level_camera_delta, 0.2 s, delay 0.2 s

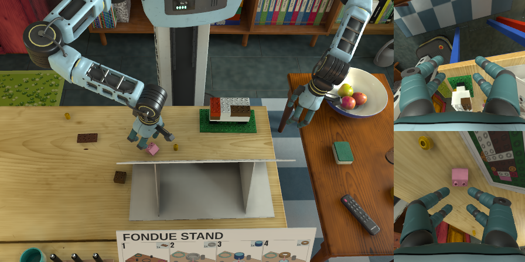R -127 946 614, -17 98 13, -59 1 -81, 30, tips 19 -24 129, 19 22 129, -19 22 129, -19 -22 129. L 351 920 696, -20 98 4, -20 0 -98, 55, tips 18 35 131, 19 -36 131, -19 -36 131, -19 35 131. Base. Camera 1001, 3 83 56, 100 -4 0

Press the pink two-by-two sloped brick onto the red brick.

R499504499499501500509t500496502i500505501m500506501r500494501 L500500500500500500501t500500500i500500500r500500500
